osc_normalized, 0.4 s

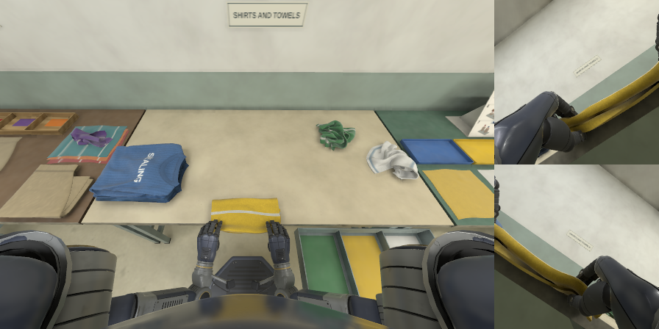R 291 -92 814, 88 10 -46, 46 6 89, 4, tips 16 37 125, 22 56 127, 4 56 127, -13 51 123, -27 49 110. L 295 118 814, 88 -11 -47, -46 6 -89, 4, tips 16 -35 125, 23 -54 127, 5 -54 126, -12 -50 122, -27 -49 109. Base. Head 0 54. Camera 103 0 1514, 58 0 -81, 0 -100 0

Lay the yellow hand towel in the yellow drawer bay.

[0.028, -0.007, 0.112, -0.021, 0.093, -0.014, 1.00, 0.000, 0.000, 0.000, 0.000, 0.000, 0.000, 0.000, 0.000, 0.000, 0.000, 0.000, 0.000, 0.000, 0.000, 0.000, 0.007, -0.005, 0.115, 0.018, 0.095, 0.001, 1.00, 0.000, 0.000, 0.000, 0.000, 0.000, 0.000, 0.000, 0.000, 0.000, 0.000, 0.000, 0.000, 0.000, 0.000, 0.000, 0.000, 0.000, 0.000, 0.000, 0.000]
